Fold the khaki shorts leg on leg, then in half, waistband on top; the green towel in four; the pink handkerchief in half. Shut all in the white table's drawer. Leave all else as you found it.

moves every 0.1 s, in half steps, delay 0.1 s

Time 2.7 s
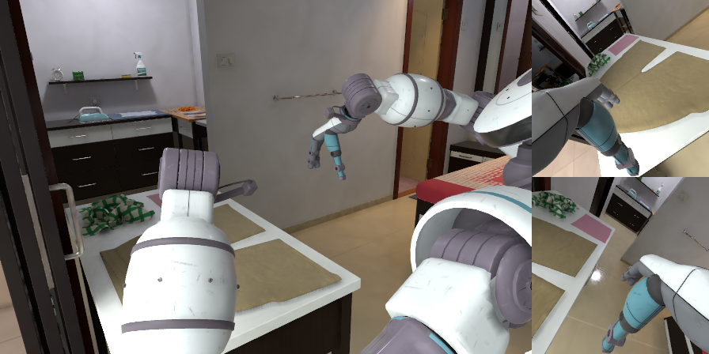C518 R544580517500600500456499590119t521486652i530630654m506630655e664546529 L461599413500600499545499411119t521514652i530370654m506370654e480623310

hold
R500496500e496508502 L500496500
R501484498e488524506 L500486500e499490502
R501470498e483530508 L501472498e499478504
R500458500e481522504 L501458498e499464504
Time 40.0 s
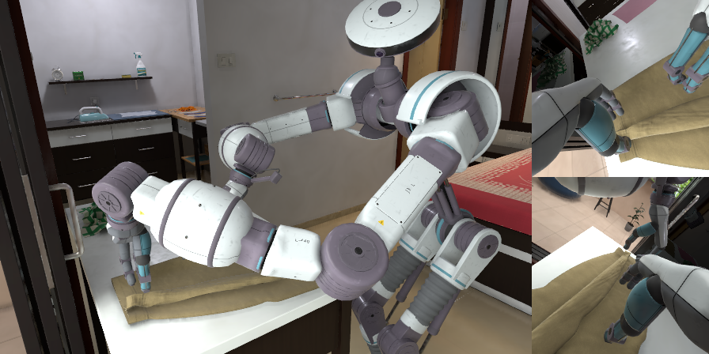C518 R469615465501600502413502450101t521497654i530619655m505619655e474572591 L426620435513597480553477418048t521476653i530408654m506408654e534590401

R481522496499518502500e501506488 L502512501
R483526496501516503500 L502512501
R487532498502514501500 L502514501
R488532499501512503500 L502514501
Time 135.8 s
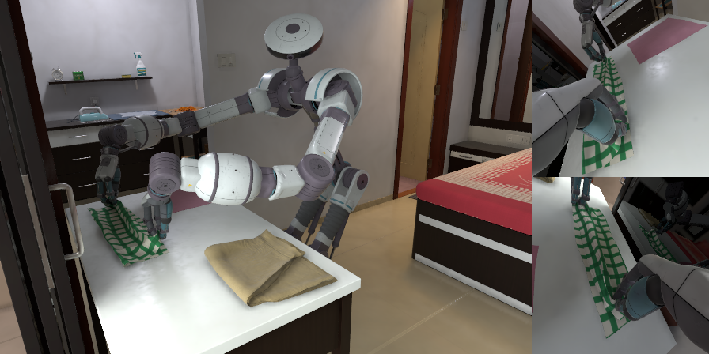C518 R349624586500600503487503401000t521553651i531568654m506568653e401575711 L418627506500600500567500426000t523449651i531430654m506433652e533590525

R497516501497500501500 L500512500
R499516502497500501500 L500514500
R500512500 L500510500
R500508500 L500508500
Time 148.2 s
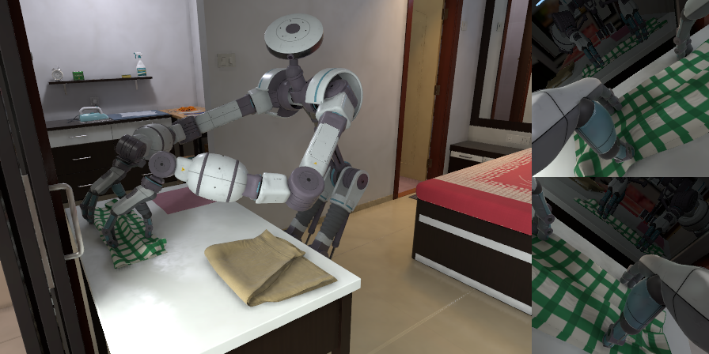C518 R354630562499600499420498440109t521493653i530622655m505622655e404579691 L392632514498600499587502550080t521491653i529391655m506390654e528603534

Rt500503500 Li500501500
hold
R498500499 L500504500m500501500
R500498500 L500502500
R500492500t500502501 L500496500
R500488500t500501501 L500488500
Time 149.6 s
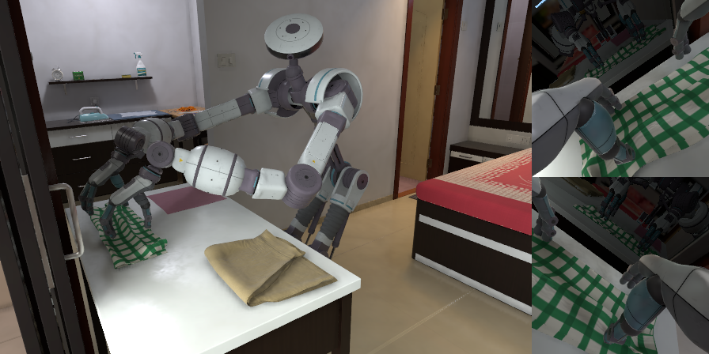C518 R354621563499600498421498438100t521498654i529618655m505618655e403575692 L390624517498600500587502549086t521495654i529389655m506389654e525600534

R497484529501494496500t500511500i500490500m500489500 L475486546504506498500t500492500i500508500m500505500
R497486532501494496500t500510500i500489500m500489500e493490534 L475490551504508498500t500491500i500505500m500505500
R497494532499494497500t500510500i500489500m500489500e493492534 L475496551t500491500i500504500m500505500
R498498530499496497500t500509500i500489500m500489500 L475498546503504499500t500497500i500505500m499505500
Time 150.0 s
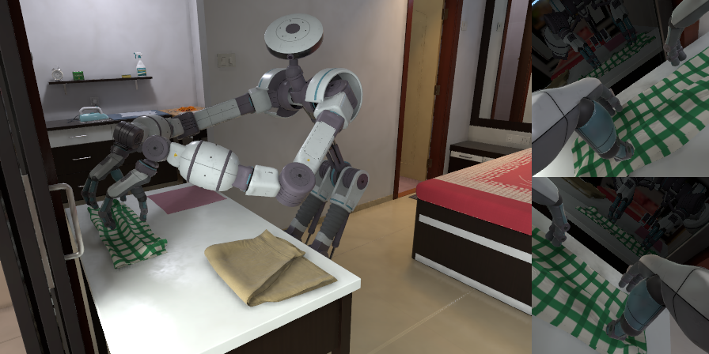C518 R353618569501600498424500435076t521509654i529606655m505606655e402574698 L386621525499600502589500545071t521487654i529397655m506395654e520599536

R498502530t500509500i500495500m500495500 L473502550t500498500m499505500
R496504531t500507500i500495500m500495500 L474504552500502500500t500501500i500501500m500501500
R497510532t500504499i500495499m500497499 L474508552t501492499i500504499m500502499
R497510529t500498500i500499500m500499500 L474510548t500499500i500502500m500502500e479502517
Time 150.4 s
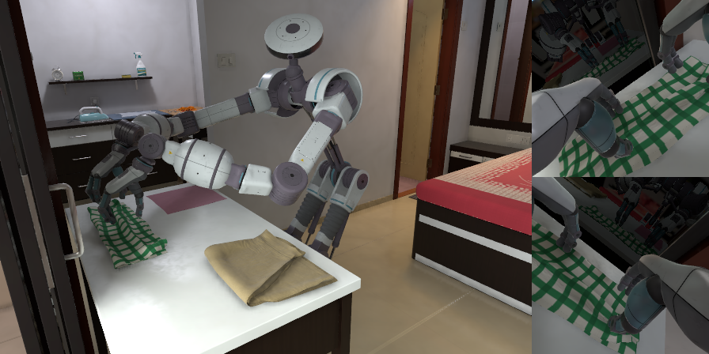C518 R353618575502600498425500434057t521520654i529597655m505597655e401574705 L381621535499600503590499543062t521483654i529401655m506401654e514600540

R499512523t500501500i500499500m500499500 L481514538t500496500i500504500
R499514516t500508499i500496500m500498500 L487514525t500502500i501500500
R500518507t501520497i500488498m500494499 L494518513t500501500
R498520503t500501500i501500500m500499500 L495522507i500499500
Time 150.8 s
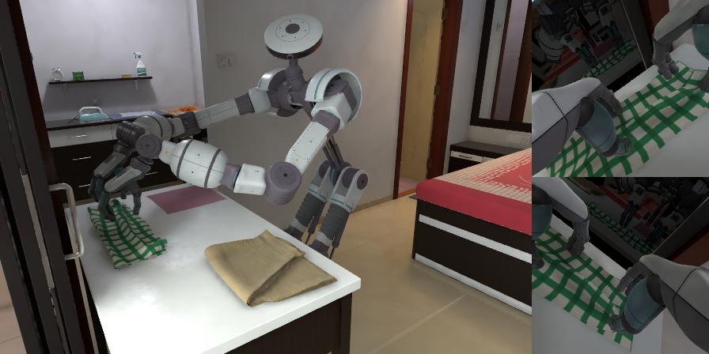C518 R352621580502600498425500434052t521522653i529593654m505594654e401576709 L376623543499600503590500543056t522480653i530404655m506403654e511601543

R498524503t500494501i501505501m500502501 L498526503
R499526502 L499526502
R499524502i500503500m500502500 L499524502
R500518500 L500520500
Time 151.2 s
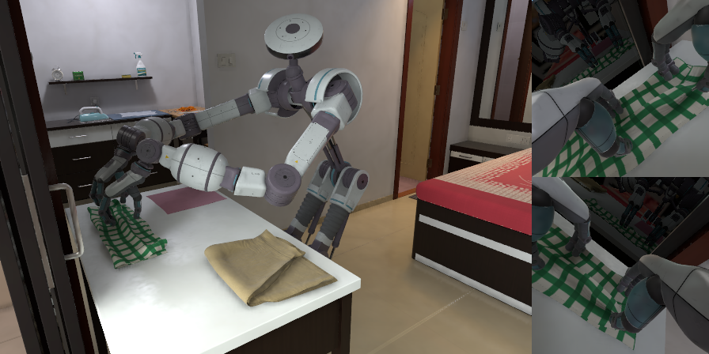C518 R352625581502600498425501434050t521524653i530594655m505594655e401578710 L376628544499600503590500543058t521481653i530403654m506403654e511603545

R500512500 L500514500
R501510498 L500508500
Re499496502
hold
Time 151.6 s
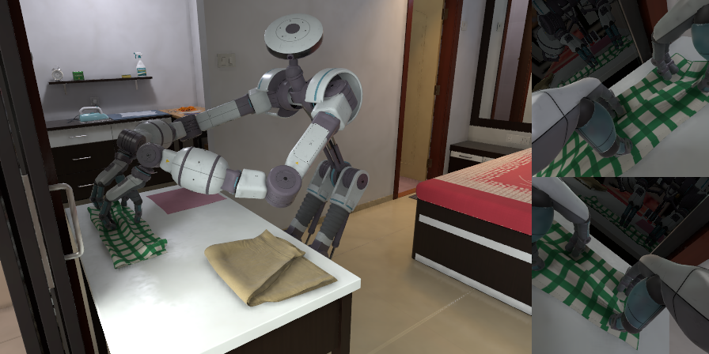C518 R352628581502600498425501434051t521522653i530594654m505594654e402579710 L376631544499600503590499543058t521481653i530403654m506403654e511604545

L500500500
hold
hold
R500502500 L500502500
R500504500 L500504500
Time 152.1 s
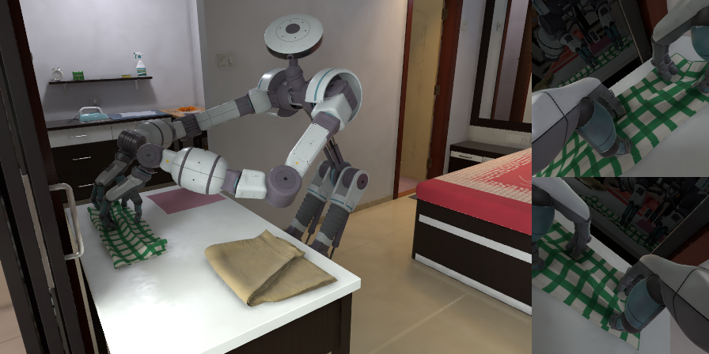C518 R352628580502600498425501434051t521522653i530594654m505595654e402579710 L376631544499600503590500543058t521481653i530403654m506403654e511604545

R500506500 L500506500
R500506500 L500508500
R500508500 Lm500499500
R500508500 L500508500
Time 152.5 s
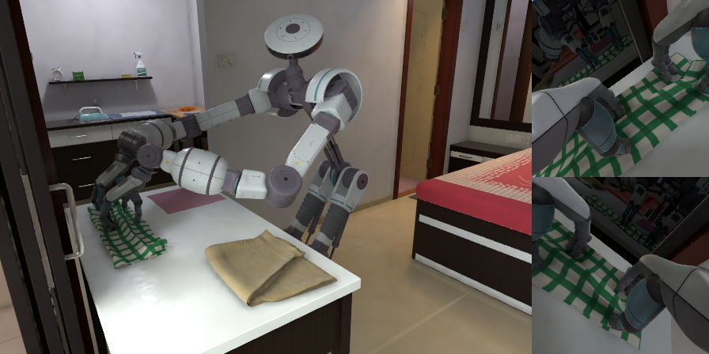C518 R352629581502600498425500434051t521522653i530594654m505595654e402579710 L376632544499600503590500543058t521481653i530403654m506403654e512604545

R500508500
R500510500
Rt500499500 L500508500
Lt500501500m501499501
R498508499t500496500i500502500m501502501 Lt500503500i500498500m501497501
R497508498 L498508499
R495508497t500495500i500503500m501503501 L496508499t500505500i500497500m500495501
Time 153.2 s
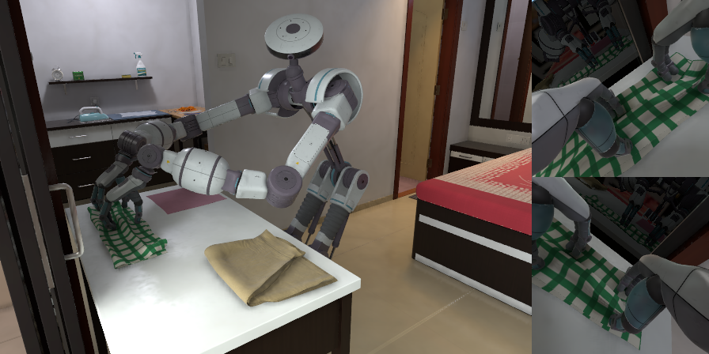C518 R352629580502600498425500434053t521521653i530595654m506595654e402579710 L376632544499600502590500543059t521482653i530402654m506403654e512604545

R493508495t500493500i500504500m500506501 L494508498
R493508495t500494500i500502500 Lt500504500i500498500m500493502
R493508495t500492500i500504500m500510501 L495508497t500504500i500498500m500493502
R493508495t500496500i500502500m500508501 L495510497t500504500i500497500m500491502
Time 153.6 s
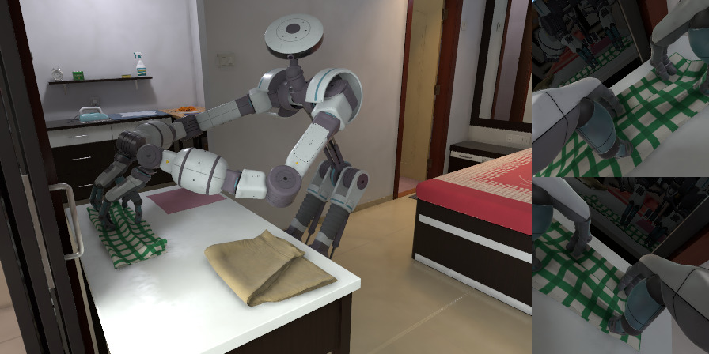C518 R351630580502600498425500434060t521516653i530598654m506596654e402579709 L375632544499600502590500543065t521485653i530400654m506401654e511604546

R493510495t500493500i500505501m500512501 L495510497m500491501
R493510495t500497500i500502500m499508501 L495510497t500501500i500498500m500491501
R493508495t500494500i500505500m499512501 L496510495t500501500i500498500m499491501
R492508497t501497500i500503500m499509501 L496510495t500502500i500497500m499491501
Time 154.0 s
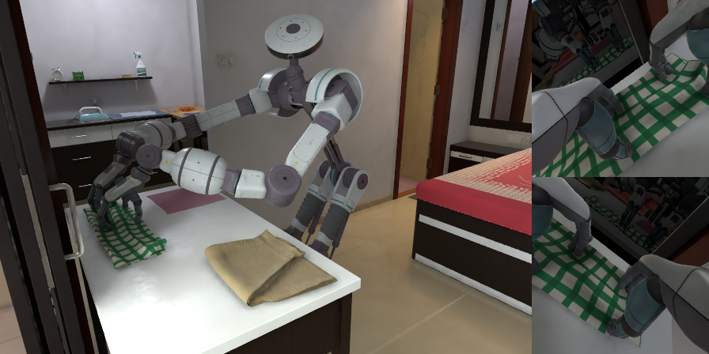C518 R350630579502600498425500434071t521510653i530602655m506603654e402579708 L374632544498600502590501543071t521488653i530397654m506396655e511604546

R492510497t500497500i500506500m500512500 L496510495t500503500i500497500m499491500
R492510497t501500500i500503500m500508500 L495510494t500504500i500497500
R491510496t500497500i500505500m500510500 Lt501504500i500497500m500493500
R491508496t500498500 L495510497t501505500i500497500m500493500
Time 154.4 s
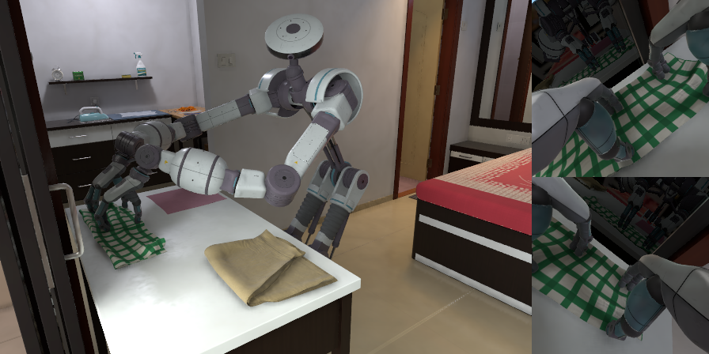C518 R349630578501600498425499434081t522508653i530607655m506612654e402579707 L374632543498600502590501543078t521490653i530394655m505390654e510604546

R492508497t500496500i500505500m500508501 L495510497t501506500
R493510495m500505501 L495510497t500507500i500497500m500493501
R493510495t500495500i500505500m500506501 L495510497
R493510495m500504501 L496510495t500508499i500497500m500491501
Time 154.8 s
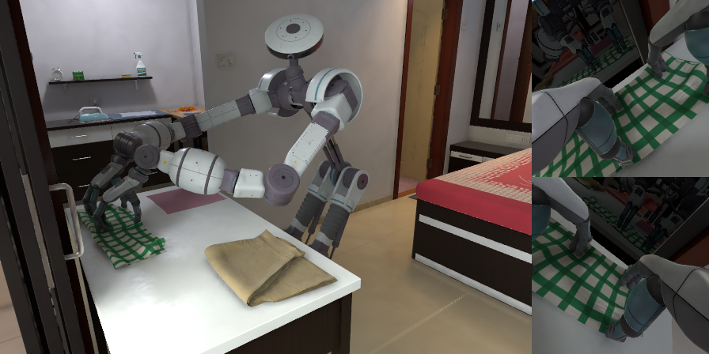C518 R348630578501600497425499434090t522504653i530612655m506617654e402579706 L373632543499600502590500543083t522493653i530391655m505390654e509603546

R493510495t500495500i500504500m500507500 L496510495t500508499
R492510497m500505500 L495510494t500503500i500497500m501492500
R492510497t500496500i499504500m500507500 Lt500499500
R493510495t500497500m500504501 L495512497t500499500i500497500m500494500
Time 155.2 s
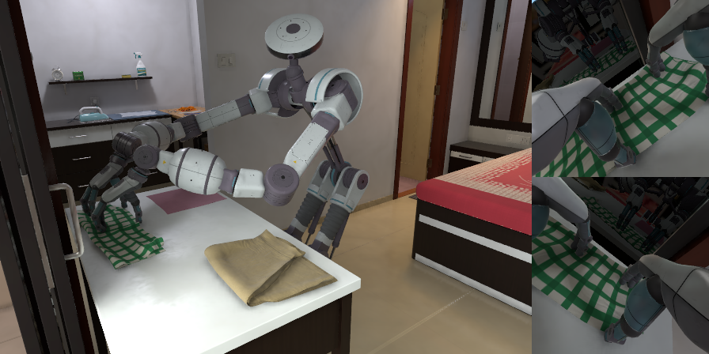C518 R347630577501600497425499434100t521499653i530617655m506622654e402579705 L373632542498600502590501543095t522500653i530387655m506383654e509603546

R493510495t500496500i500505500m500506501 L495510497
R495510497t500497500 Lm500497501
Rm500503500 Lm500499501
Lm500500501
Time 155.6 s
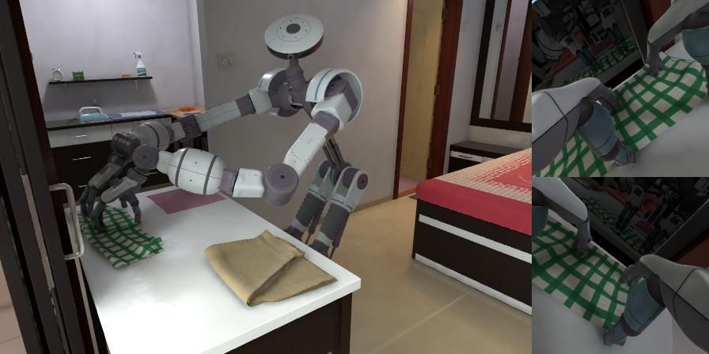C518 R346630576501600497425499434110t521494653i530622655m506626655e402579704 L372632542498600502590501543096t522499653i530385655m506380654e509603546

Rm501500500 Lm500501501
Rm500499500 Lm500501501
Lm500502500
R498506499m500498501 L498506499m500502500
R498500499m500497501 L498500499m500503500
R497488501 L498490499
R499478502m500497500 L500476500m500503500
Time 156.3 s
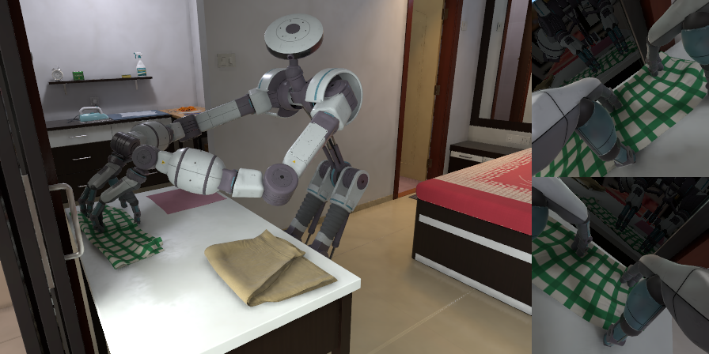C518 R346629576501600498425500434109t521494653i530622655m506625655e402579704 L372632542499600502590500543095t522499653i530385655m506383655e508603546

R501466503 L502464501
R503460502500498500500t500502500i500499500 L504458501
R506458502500488500500 L506460499500510500500
R507458500500476500500t500508501i500496501m500498500 L508460496500524500500t500499500i500501500m500501500
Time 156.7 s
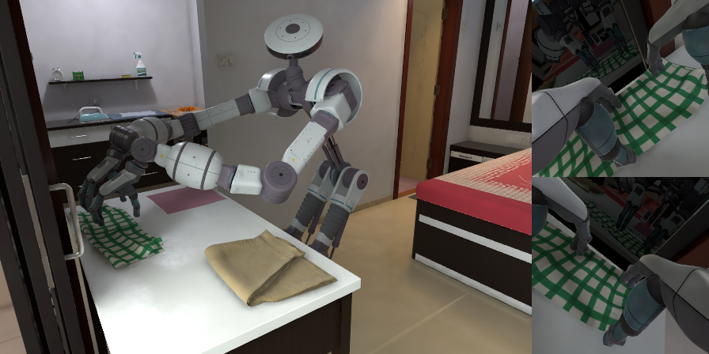C518 R346622577502600498426500433107t521495653i530622655m506622655e401577704 L372625542499600503590500543094t522499653i530385655m506385654e507600546

R511460502500468500500t500502500i500498500m500497500 L515460489500532500500
R518458502500464500500t500504501m500499500e493476514 L521458483500534500500m500501500
R525458503500464500500t500513501i500492501m500495500 L529458479500534500500m500501500
R528456505500464500500t500501500i500500499m500498500 L534458475498534499500t500499500i500501500m500501500
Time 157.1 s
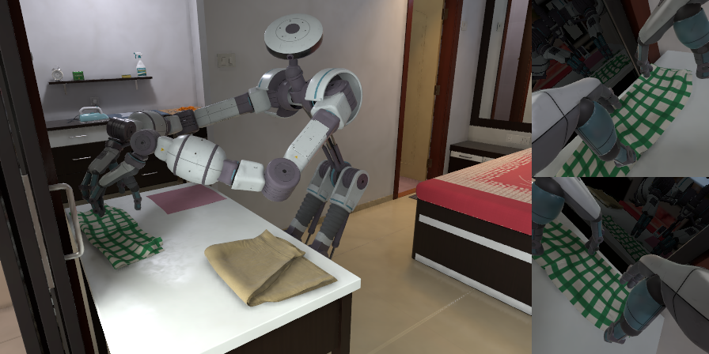C518 R349614577502600499443500418100t521499654i530619655m506620655e400573707 L375616540500600502598500522092t522498653i530386655m506386655e509596541

R534458507501464498500t500500499i500498499m500495500 L540458467498534499500m500501500
R538458504503464499500t500497499i500499499m500495500 L542458463500534500500t500498500i500501500m500501500
R539460503500468500500t500499500i500499500m500499500 L546460461500532500500i500501500m500501500
R539462503500470500500t500510501i500492501m500496500 L545464463501530498500
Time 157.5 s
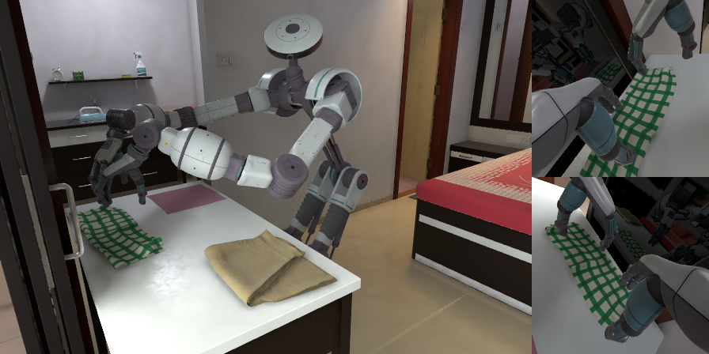C518 R356605578501600500465500406092t521503654i530615654m506614655e399569709 L383608534500600501600500498090t522497653i530387655m506387655e515592535

R531472504501478498500t500499500i500498500m500499500 L535474471501522498500e519478476
R519482504501486498500t500502500i500498500 L522484481501514498500
R508494503501494498500t500510500i500493500m500495500 L511494491
Rt500499499i500501500m500499500 L502498497500502500500
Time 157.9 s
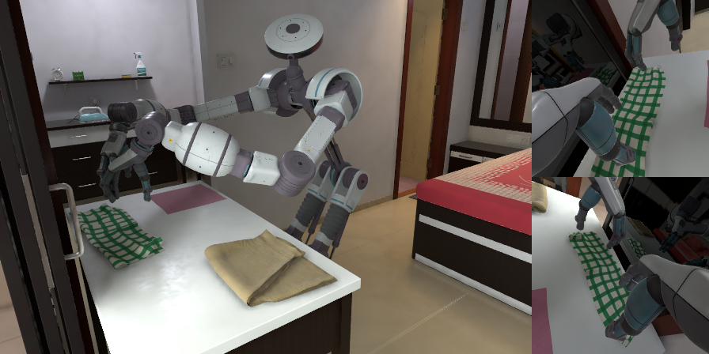C518 R362600579501600500478500402087t521505654i530612655m506613655e399568710 L390603529501600501599499484089t522497653i530387655m506387655e519588531

Rt500504500i500496500m500497500
Rt500492499i500504500m500502500
hold
hold
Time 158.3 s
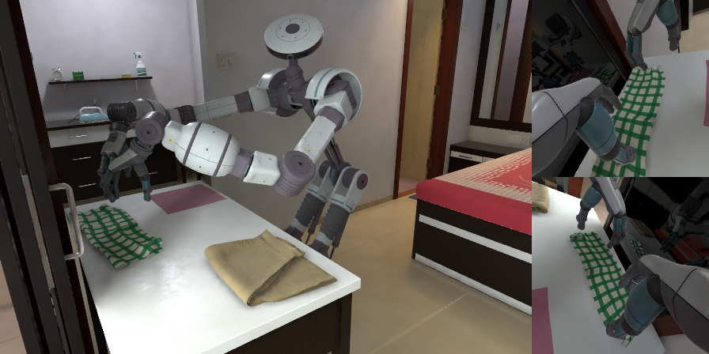C518 R362600579501600500478501402083t521507654i530610655m506611655e399568710 L390603528501600501599499484089t522497653i530387655m506387655e519588530

R501500503t500498500 L502500501
R501500506 L502500504 B502502500
R502500508 L503500507 B503503500
R503500507 L502500508 B504504500
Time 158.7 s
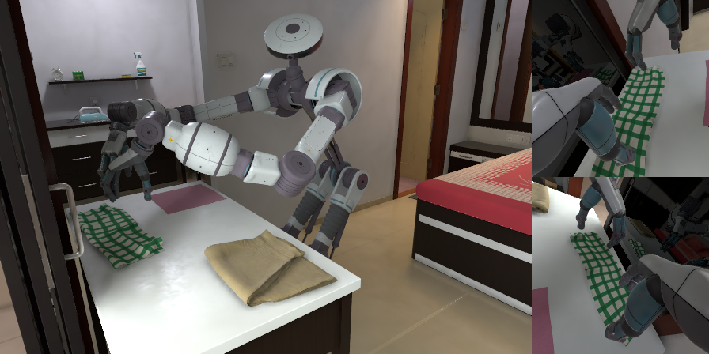C518 R362600579501600500478501402088t521504653i530611655m506612655e399568710 L390603529501600501599499484089t522497653i530387655m506387655e519588530

R503502509 L502504511 B505505500
R504500515 L504500515 B506506500
R505500518e500494522 L505500518 B506506500
R506500519 L506500519 B507507500
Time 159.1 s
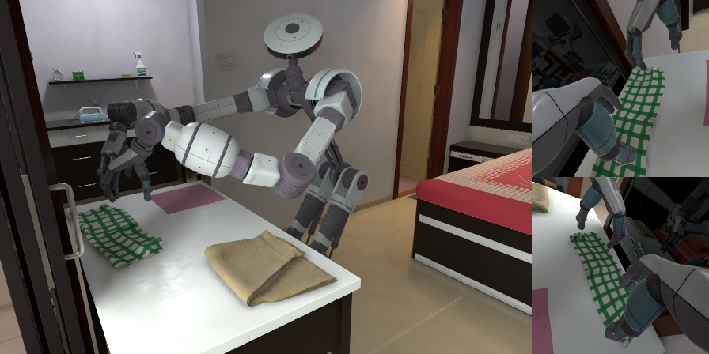C518 R362600579501600500478501402088t521504653i530611655m506612655e398568710 L390603528501600501599500484089t522497653i530387655m506387655e519589527

R506500523 L506502523 B508508500
R506502523 L507502525 B509509500
R506502523 L505504525 B510510500
R506500526 L506500526 B511510500
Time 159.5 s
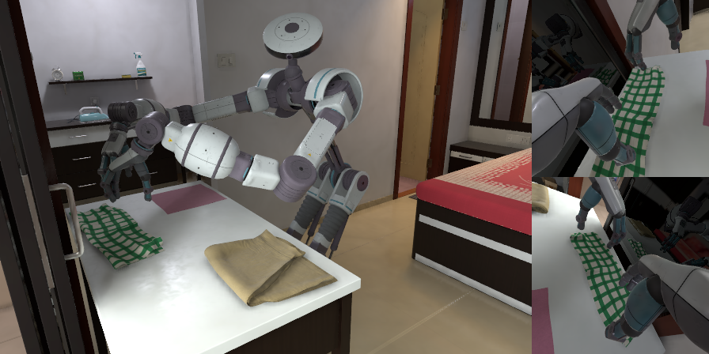C518 R362600579501600500478501402088t521504653i530611655m506612655e397567711 L390603528501600501599500484089t522497653i530387655m506387655e519590523

R507502529 L507500529 B511511499
R507502532 L508500530 B511511500
R508500535 L509500533 B512512500
R510498531 L510500531 B512512500
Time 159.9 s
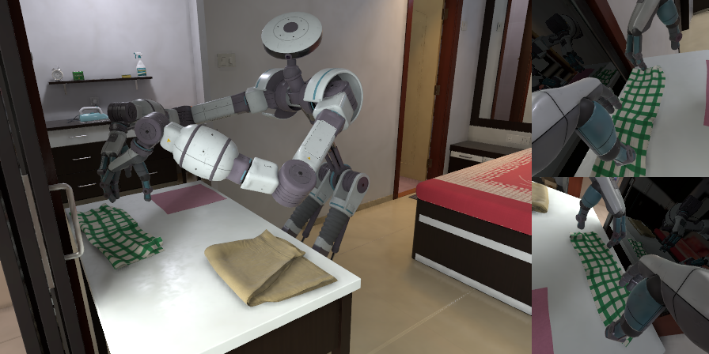C518 R362600579501600500478501402088t521504653i530612655m506612655e396568711 L390603528500600501599500484089t522497653i530387655m506387655e519592518

R507500532 L509502533501500498500 B512512499
R509502533 L509502533 B513512500
R508500535 L509500536 B513513500
R508502535 L508500535 B513513500
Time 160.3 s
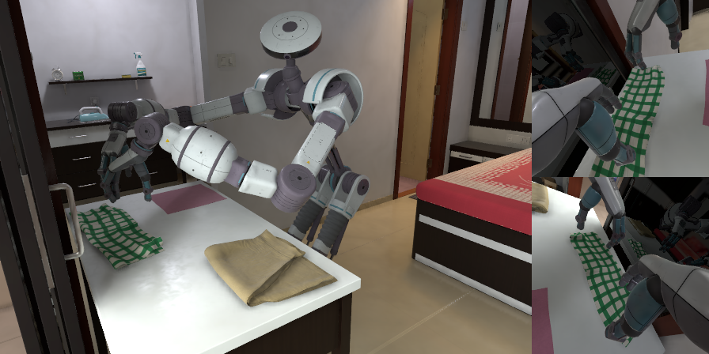C518 R362600579501600500478500402088t521504653i530612655m506612655e396568711 L390603528501600501599499484089t522497653i530387655m506387655e518594512

R509502533501498498500 L509502533 B513513500
R511498534 L511498534 B513513500
R509498533 L511500534 B513513500
R508500535500500500500 L509502533 B512512499
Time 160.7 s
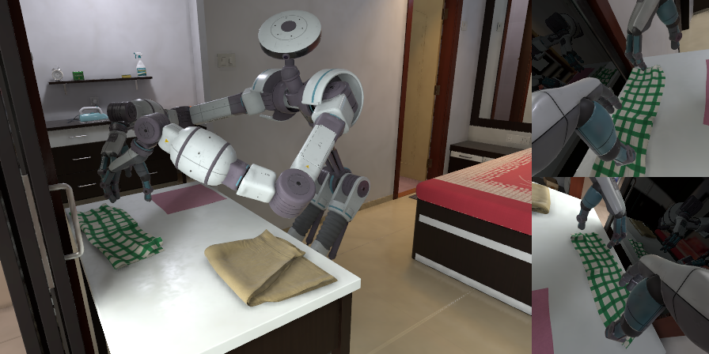C518 R362600578502600501479501402088t521504653i530612655m506612655e395568710 L391603528501600501599499484089t522497653i530387655m506387655e517596505

R507500532e507492536 L509502533 B512512500
R507502532 L507500532 B512512500
R508500530 L508498530 B512511500
R508500527 L506500526 B511510500
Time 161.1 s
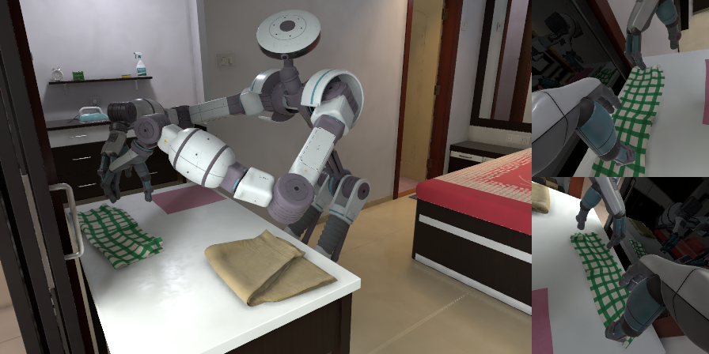C518 R362600578501600500479501402088t521504653i530612655m506612655e395567711 L391603528501600501599499484089t522497653i530387655m506387655e515597499

R506500526 L507502529 B510510500
R505500528 L506500526 B509510500
R507500525 L507498525 B509509499
R508500520 L507500522 B508508500
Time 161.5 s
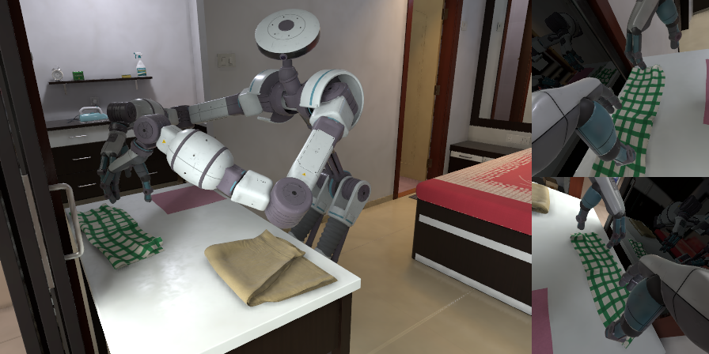C518 R362600578501600500479501402088t521504653i530612655m506612655e395567711 L391603528501600501599499484089t522497653i530387655m506387655e513599495

R504500519 L504502519 B507507500
R503500517 L503502517 B506506500
R504500515 L504498515 B506505500
R504500512 L504498512 B505504500
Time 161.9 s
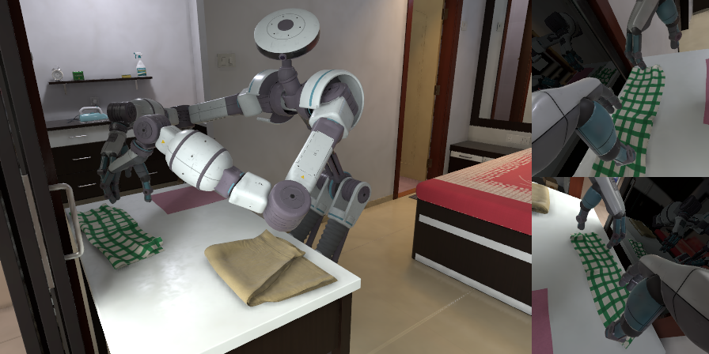C518 R363600578501600501479501402088t521504653i530612655m506612655e396567711 L390603528501600502599499484089t522497653i530387655m506387655e512599491

R500500510 L502500508 B503504500
R501500506 L501502506 B502503500
R502500504 L502500504
hold
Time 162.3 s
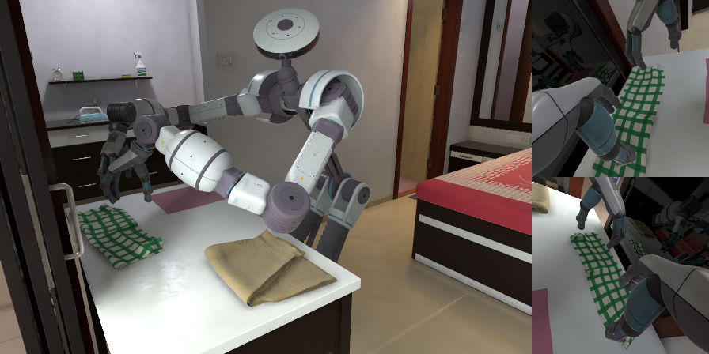C518 R363600578501600501479501402088t521504653i530612655m506612655e396566710 L391603527501600501599499484089t522497653i530387655m506387655e511600490

hold
hold
hold
hold
R502500497500498500500 L496500499500502500500
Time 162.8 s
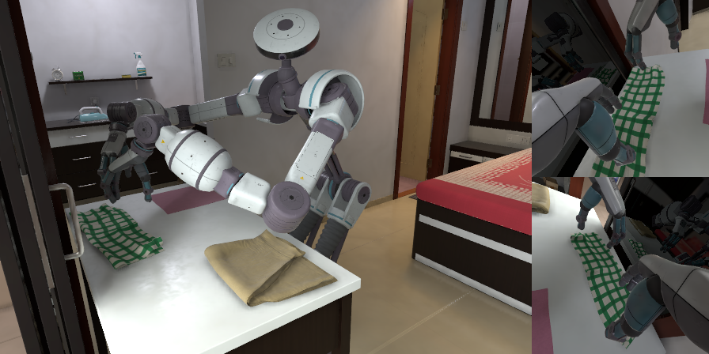C518 R363600578501600501479501402088t521504653i530612655m506612655e396566710 L391603528501600501599499484089t522497653i530387655m506387655e511600489

R503502495500494500500 L487500498500504500500
R505502489499488502500 L475500497499510502500
R509506484499482502500i500501500 L465502495499514502500
R514508476499476502500 L452504492498518503500
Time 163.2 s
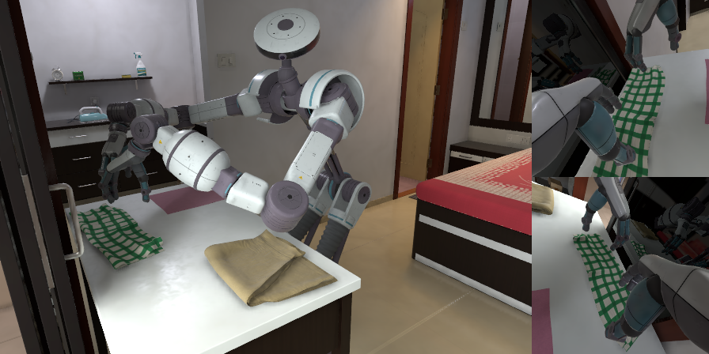C518 R363600577501600500483501401088t521504653i530612655m506612655e395567709 L388603527501600501598500481089t522497653i530387655m506387655e510599490

R516510470499470502500 L445506491498522503500
R519514465499466502500 L441510494498526503500
R518516464498466503500m500501500 L443514495498526503500
R519518462498466503500 L447516495497526505500
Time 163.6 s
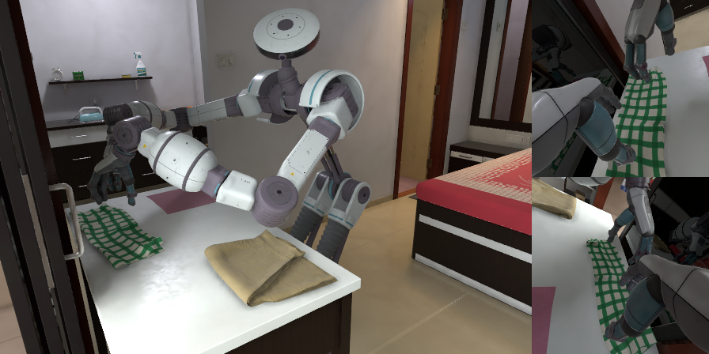C518 R366602571500600500503500400088t521503653i530612655m506612655e394569703 L378604525500600500594500466089t522497653i530387655m506387655e502596493

R518518464498466503500 L452516496497526505500t500501500
R519520462499464502500 L458516498497526505500
R520522460499466502500t500499500i500501500e491512450 L460520502498526503500
R519524458499468502500e492510448 L466524503498524503500
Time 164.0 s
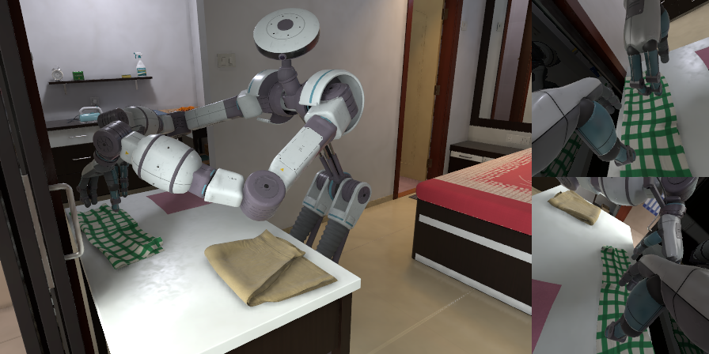C518 R370606564498600498527499404088t521503653i530612655m506613655e393573694 L368608524497600498586502449090t522497653i530387655m506387655e494593497

R519526458499472502500e495512448 L469524506498522503500
R518530452500476500500e495516443 L474528506499516502500
R522534447500480500500e498518440 L475536507499514502500
R520538446500480500500e499520441 L478544507500512500500
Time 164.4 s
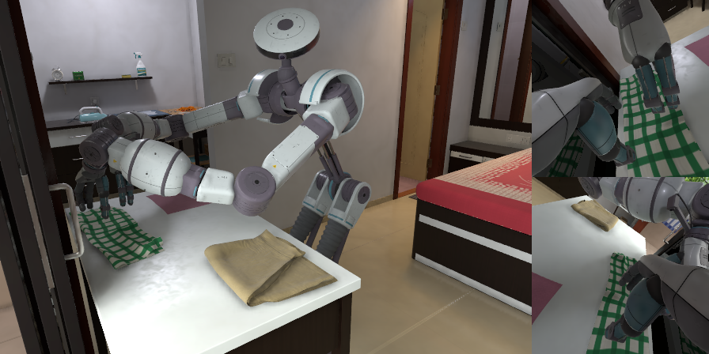C518 R374611555498600497546498411090t521503653i530613655m506613655e392576683 L361613525495600498577502436090t522497653i530387655m506387655e488591501

R516538453500482500500 L481542506499512502500
R511540466500484500500 L488544506500510500500
R508536478499488502500 L493540503500508500500
R504534491 L497536501
